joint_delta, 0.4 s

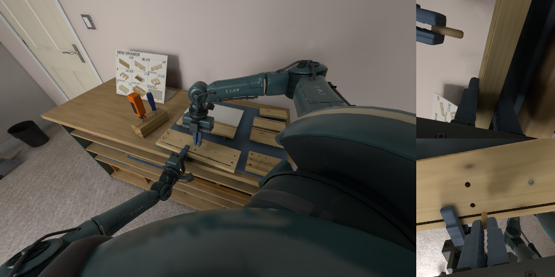R joints 86 62 -99 104 -84 76 100, 424 -274 112, -9 16 -98, -86 -51 0, 6. L joints 52 -5 -107 56 -91 -32 66, 472 -245 44, 49 -87 0, 0 0 -100, 18. Torso joints 468. Base. Head -40 46. Camera 91 -51 547, 53 -45 -72, -64 -77 0

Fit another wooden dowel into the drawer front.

R479466499463491479497494 L500501500500502504499482 B500500500
